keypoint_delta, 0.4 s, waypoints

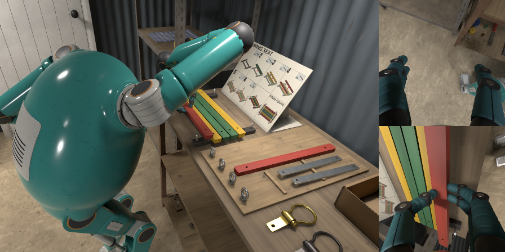R 7 547 970, 35 92 17, -85 39 -35, 18, tips 0 -17 144, 12 17 145, -12 17 145. L -429 858 1121, 39 86 33, 65 0 -76, 126, tips 0 75 145, 12 -74 147, -12 -74 147. Base. Camera 1441, 2 55 83, 100 -3 0

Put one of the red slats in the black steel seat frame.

R501508503489506489515494500t500530484i500477490m500477490 L500500500
